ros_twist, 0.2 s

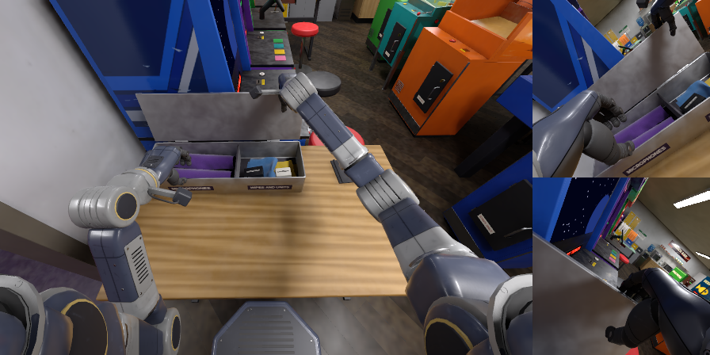R 748 -58 255, 45 0 -89, 89 1 45, 56, tips 14 12 124, 21 82 126, 4 82 125, -13 82 122, -27 85 109. L 457 219 223, 42 -4 -91, -90 7 -42, 32, tips 15 -23 125, 21 -71 125, 4 -70 125, -12 -70 122, -27 -73 109. Base. Head 0 52. Camera 109 0 643, 61 0 -79, 0 -100 0

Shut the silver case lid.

right_twist: {linear: {x: -0.004, y: 0.002, z: -0.005}, angular: {x: 0.00, y: 0.00, z: 0.00}}
right_gripper: {position: 0.038}
right_thumb: {thumb_x: 0.005, thumb_y: 0.061, thumb_z: 0.000}
right_index: {index_x: 0.000, index_y: -0.061, index_z: 0.000}
right_middle: {middle_x: 0.000, middle_y: -0.062, middle_z: 0.000}
right_ring: {ring_x: 0.000, ring_y: -0.061, ring_z: 0.000}
right_little: {little_x: -0.001, little_y: -0.063, little_z: 0.000}
left_twist: {linear: {x: 0.000, y: 0.000, z: 0.000}, angular: {x: 0.00, y: 0.00, z: 0.00}}
left_gripper: {position: 0.032}
left_thumb: {thumb_x: 0.000, thumb_y: 0.000, thumb_z: 0.000}
left_index: {index_x: 0.000, index_y: 0.000, index_z: 0.000}
left_middle: {middle_x: 0.000, middle_y: 0.000, middle_z: 0.000}
left_ring: {ring_x: 0.000, ring_y: 0.000, ring_z: 0.000}
left_little: {little_x: 0.000, little_y: 0.000, little_z: 0.000}
cmd_vel: {linear: {x: 0.000, y: 0.000}, angular: {z: 0.00}}
head: {pan: 0.00, tilt: 0.00}
